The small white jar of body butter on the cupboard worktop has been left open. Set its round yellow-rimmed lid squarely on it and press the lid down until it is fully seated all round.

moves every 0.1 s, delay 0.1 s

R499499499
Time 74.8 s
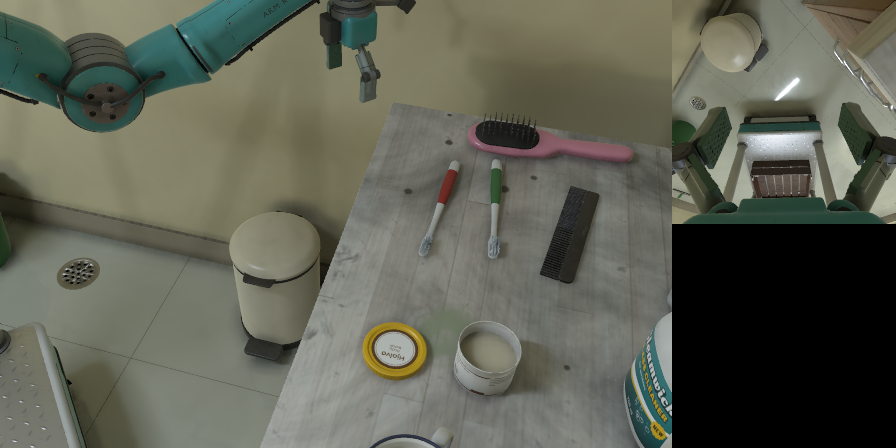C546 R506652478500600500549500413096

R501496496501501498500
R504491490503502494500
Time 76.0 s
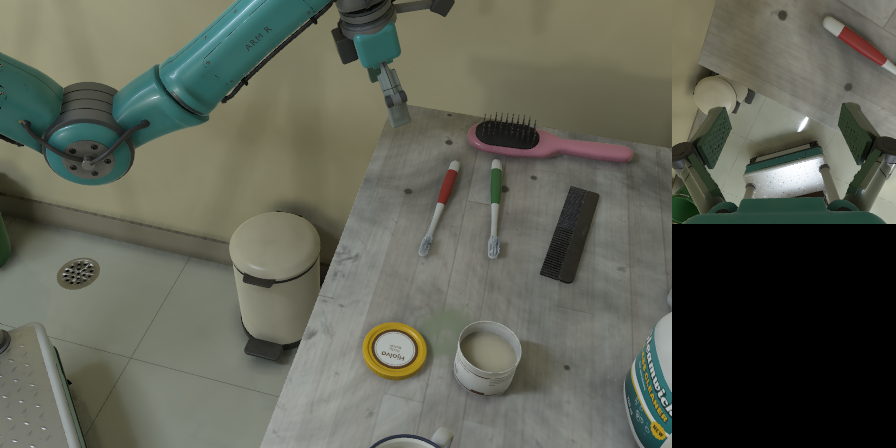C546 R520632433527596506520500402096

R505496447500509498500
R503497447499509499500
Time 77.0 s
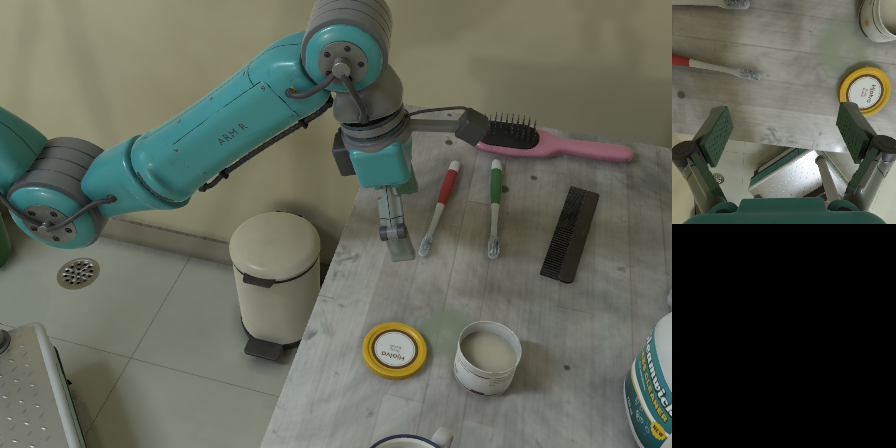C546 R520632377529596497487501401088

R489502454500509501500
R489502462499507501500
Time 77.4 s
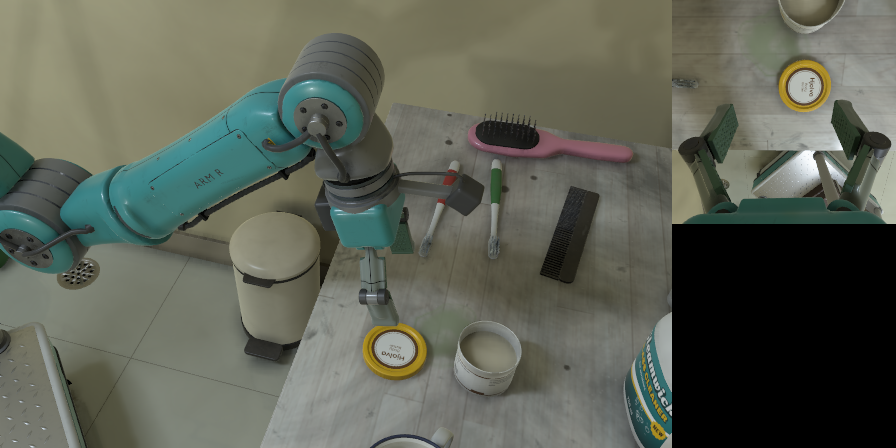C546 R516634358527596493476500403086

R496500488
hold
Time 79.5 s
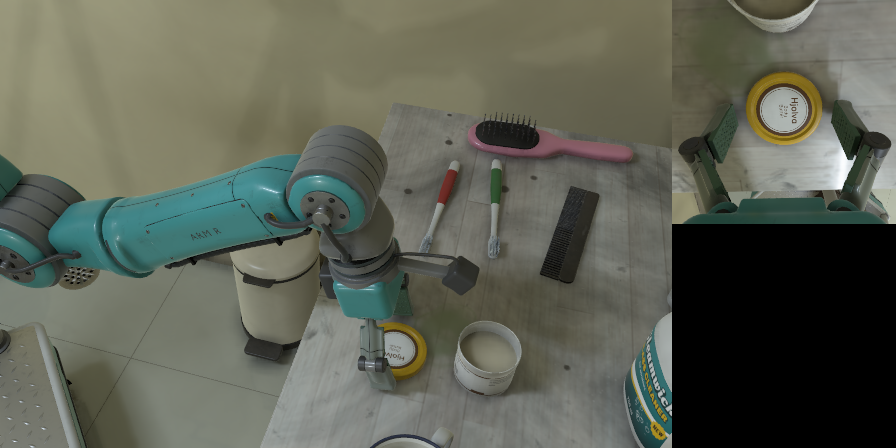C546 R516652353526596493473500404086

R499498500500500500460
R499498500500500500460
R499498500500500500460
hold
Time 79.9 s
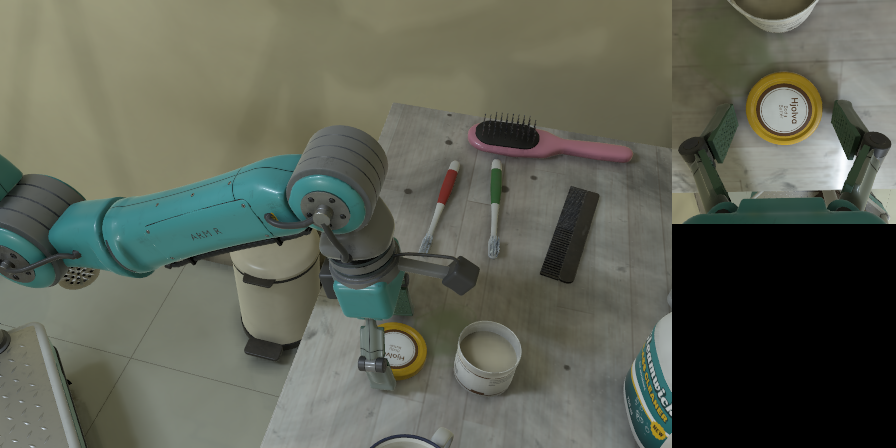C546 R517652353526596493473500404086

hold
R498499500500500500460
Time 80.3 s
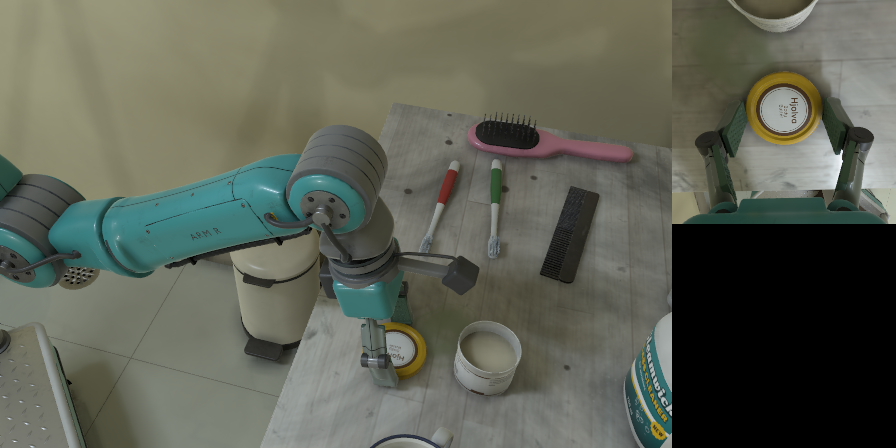C546 R516651353526596493473500404071

R499499500500500499490
hold
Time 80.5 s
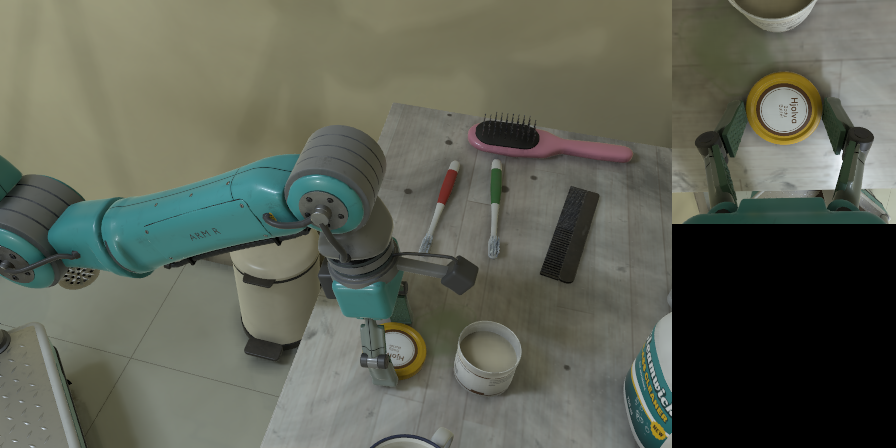C546 R516651353527596493473500404071

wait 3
R499490500
R499480500
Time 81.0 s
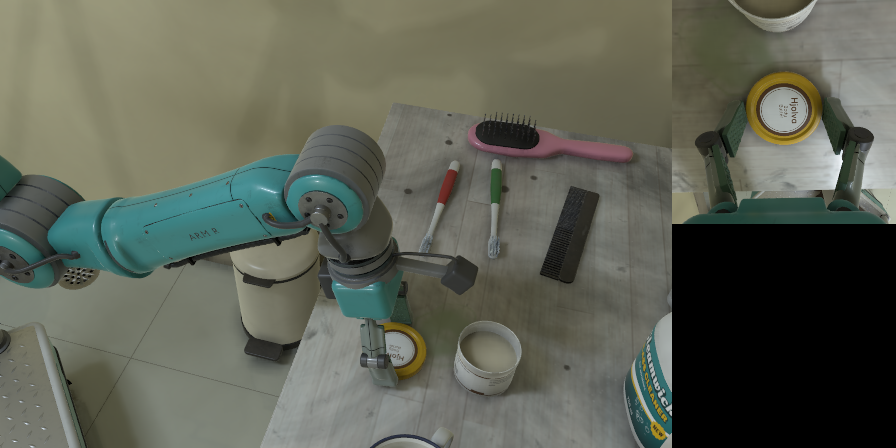C546 R516651353527596493473500404071

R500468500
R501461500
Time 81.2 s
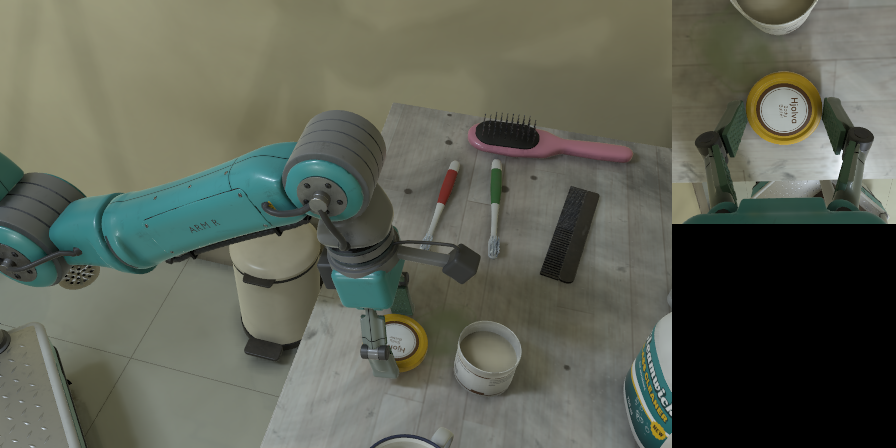C546 R516646353527596493473500404071

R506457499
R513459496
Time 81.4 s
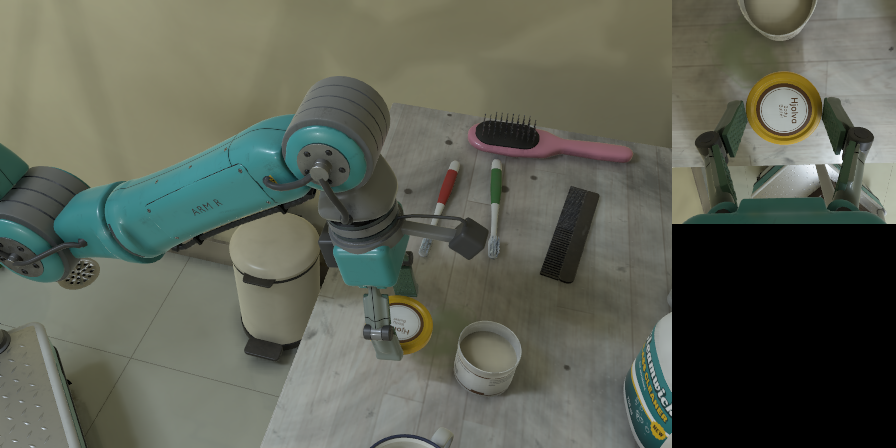C546 R517637352527596493473500404071

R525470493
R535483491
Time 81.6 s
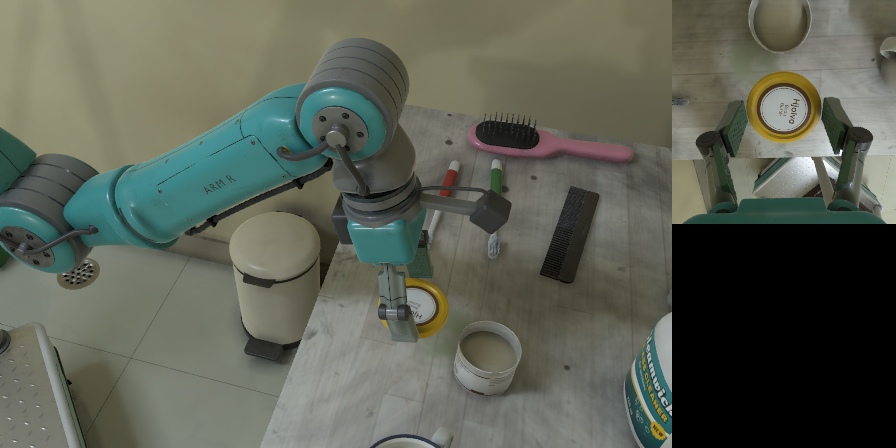C546 R521629351527596493473500404070

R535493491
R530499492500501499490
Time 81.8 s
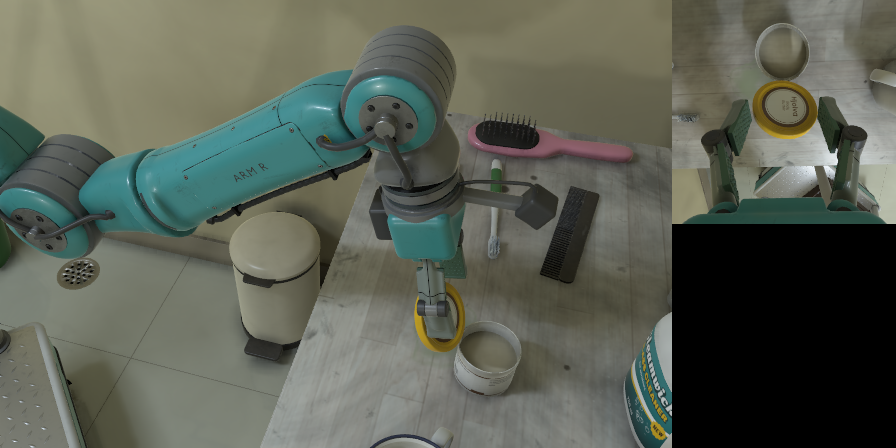C546 R530626349526596493473500404061

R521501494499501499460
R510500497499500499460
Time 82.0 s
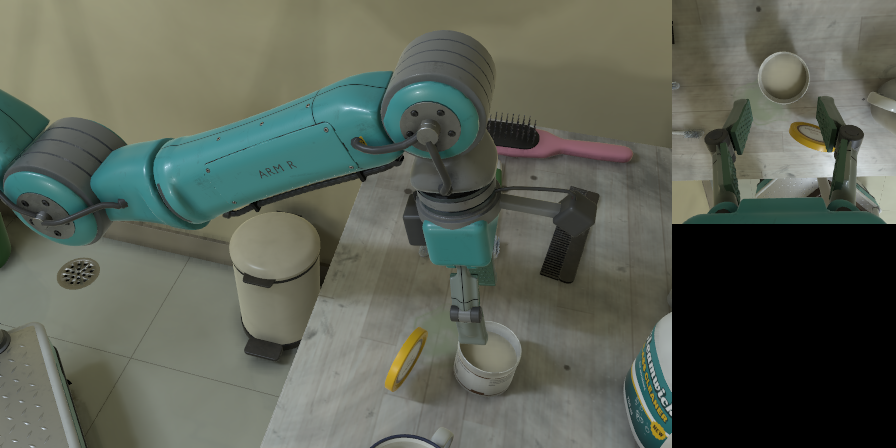C546 R536627348526596493472500404061

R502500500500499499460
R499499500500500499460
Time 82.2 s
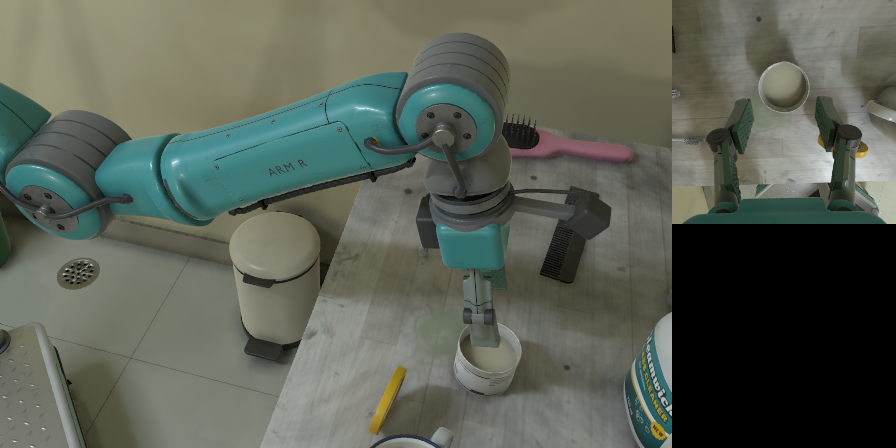C546 R538627347526596492473500404053

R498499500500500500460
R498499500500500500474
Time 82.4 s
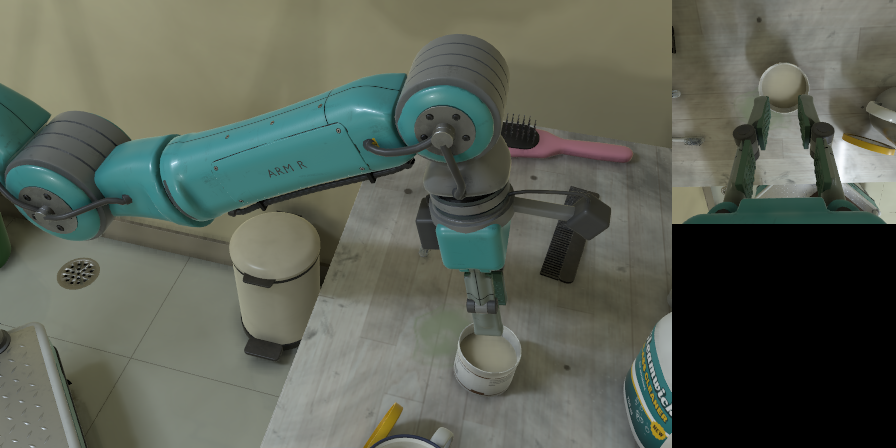C546 R538627347526596492473500404019

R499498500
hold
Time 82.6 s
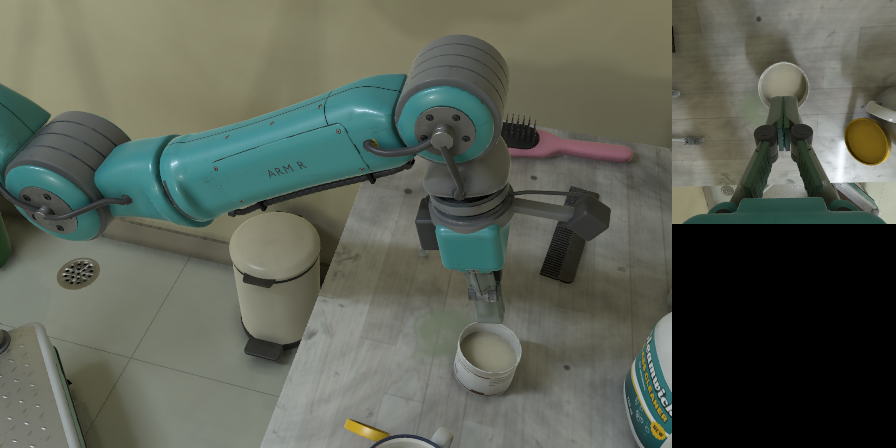C546 R537627347526596492473500404000

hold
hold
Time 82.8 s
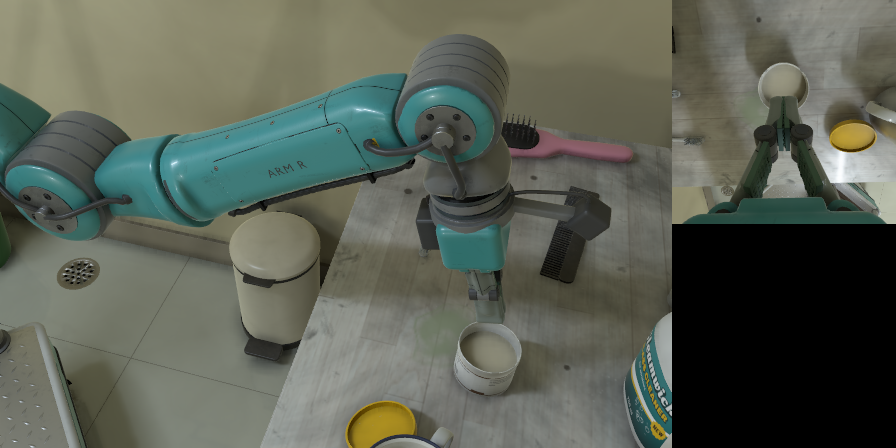C546 R538627347526596492473500404000

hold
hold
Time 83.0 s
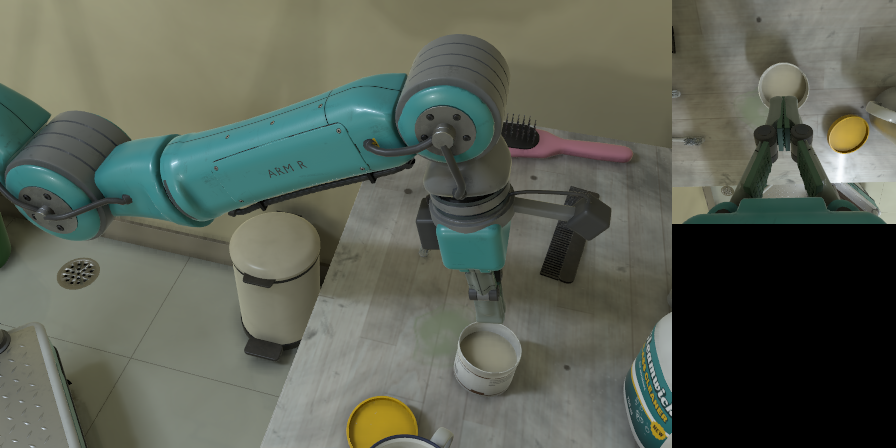C546 R538627347526596492473500404000

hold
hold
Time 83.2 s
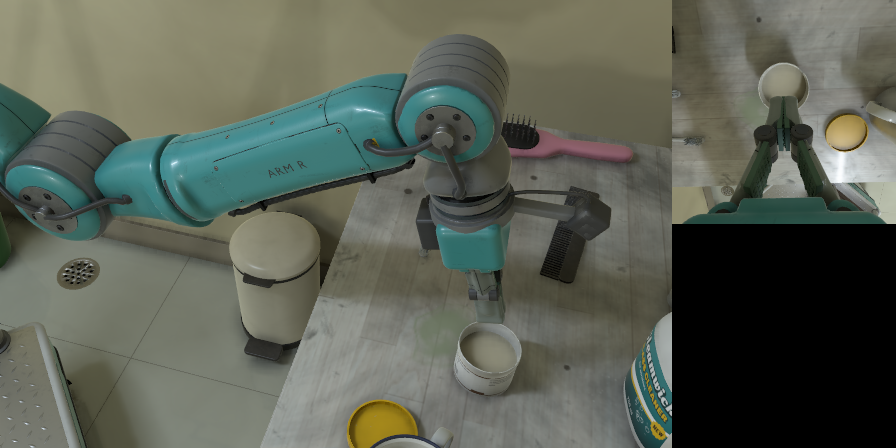C546 R538627347526596492473500404000

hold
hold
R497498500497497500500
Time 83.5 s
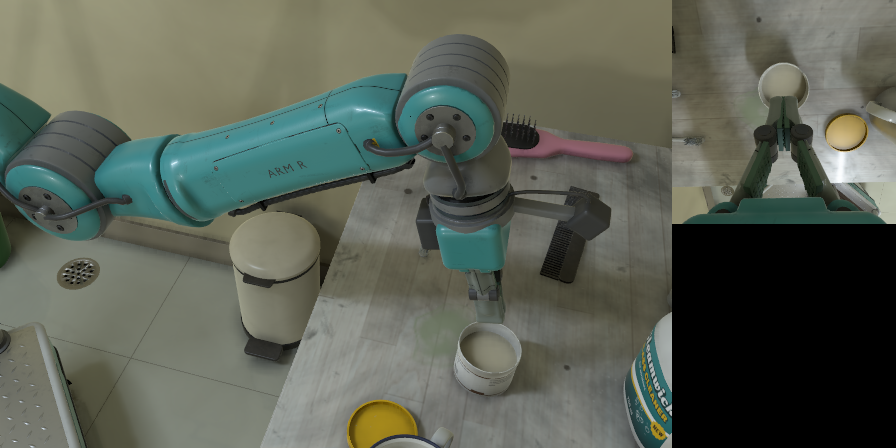C546 R538627347526596492473500404000

R496498499495493500537
R495498498492489500500
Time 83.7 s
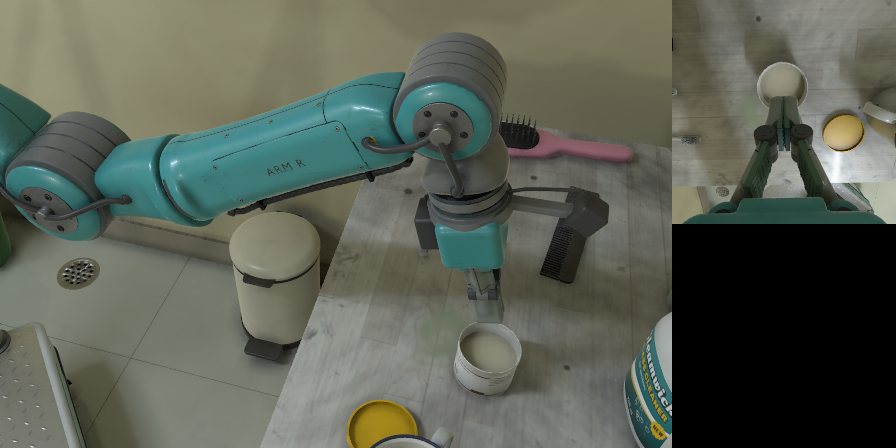C546 R537627347526596491476497403000

R493497497490486500540
R492497498489485501540
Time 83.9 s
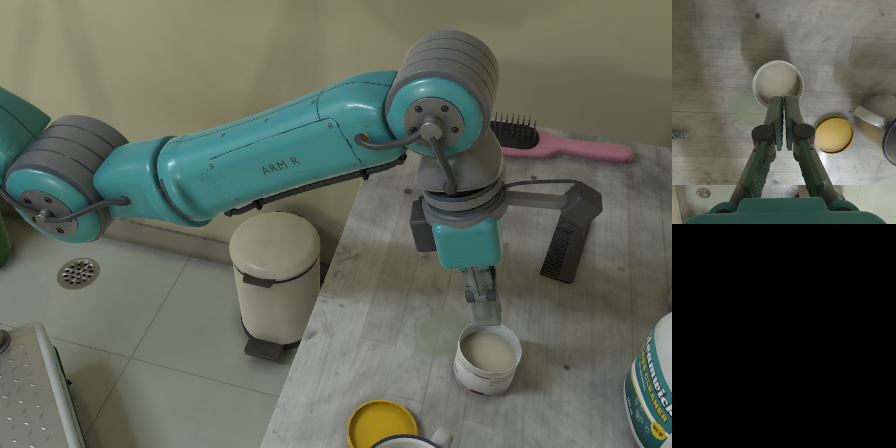C546 R536627346527595487485491402007

R492497497488486501540
R492498497488486502540
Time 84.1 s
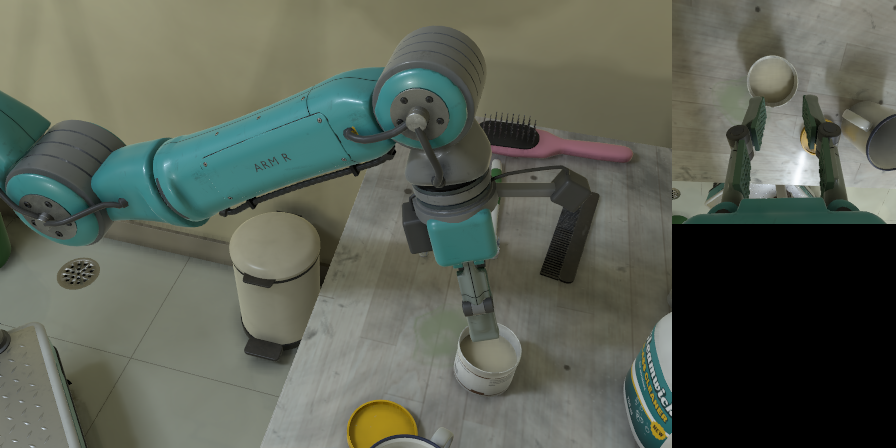C546 R535626346529594482497482402045

R492498497489486502532
R491499497489486503500
